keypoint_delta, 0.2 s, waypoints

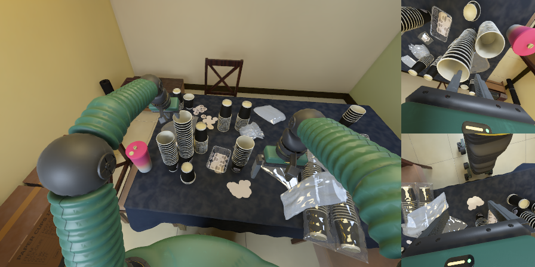R 249 528 262, 0 100 0, -100 0 10, 110. L -128 504 551, 10 88 46, -99 6 9, 36. Base. Head 6 49. Camera 1654, 0 75 66, 100 0 0

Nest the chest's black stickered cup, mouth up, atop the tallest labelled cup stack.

R500500500499500500499500500 L498481493485500502515498499 B501500500 E501500
